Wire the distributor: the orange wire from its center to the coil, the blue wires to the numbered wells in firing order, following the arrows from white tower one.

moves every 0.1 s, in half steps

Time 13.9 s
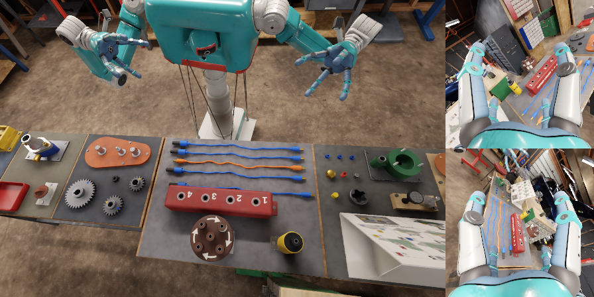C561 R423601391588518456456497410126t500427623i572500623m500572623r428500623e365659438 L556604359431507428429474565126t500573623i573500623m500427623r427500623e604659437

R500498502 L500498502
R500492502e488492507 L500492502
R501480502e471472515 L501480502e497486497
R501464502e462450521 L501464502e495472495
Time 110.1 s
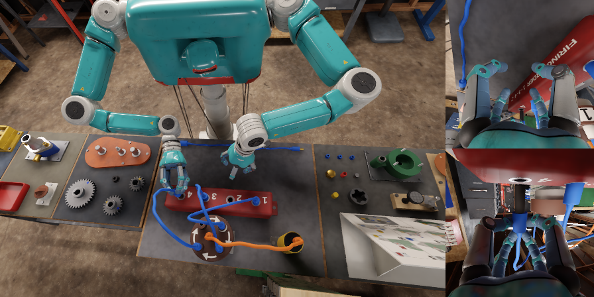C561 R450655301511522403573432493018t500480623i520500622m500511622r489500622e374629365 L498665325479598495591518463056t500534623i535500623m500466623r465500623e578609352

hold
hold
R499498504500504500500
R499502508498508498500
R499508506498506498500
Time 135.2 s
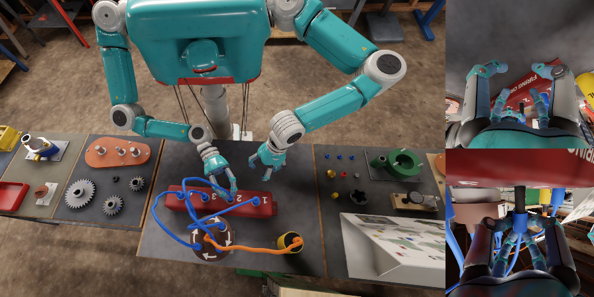C561 R491657298540518410569430517018t500481623i521500622m500512622r490500622e402647371 L522666324481598489598518487055t500535623i534500623m500466623r465500623e596608363

R498512502500484502500
R498504500500486500500
R500500502
hold
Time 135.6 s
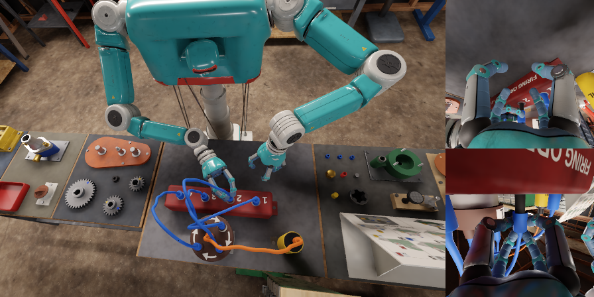C561 R491659298548518414568430523018t500481623i521500622m500512622r490500622e399646370 L522666324481598489598518487055t500535623i534500623m500466623r465500623e596608363

hold
R502506502498510500500t500514494i482500491m500481489r519500489
R501516504496518499500t500521489i473500484m500473480r527500480
R499518506492504497500t500522488i471500483m500471479r529500479
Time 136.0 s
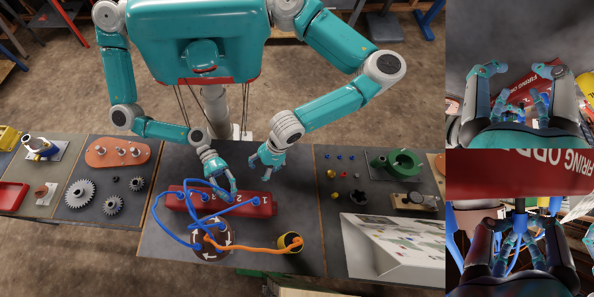C561 R491660298542516411569430520018t500481623i521500622m500512622r490500622e402648372 L522666324481598489598518487055t500535623i534500623m500466623r465500623e596607363

R497520504491490495500i471500483r529500478
R497524504493500495500m500471479
R501520504494516497500
R502520502504510501500
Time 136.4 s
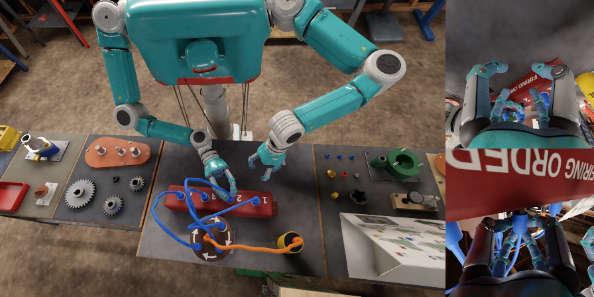C561 R491662298540509409567430523017t500481623i520500622m500512622r490500622e404652376 L522666324481598489598518487055t500535623i534500623m500466623r465500623e596608363

R500522498511492506500
R501524496517480509500
R499522494517482507500
R500520498506496501500
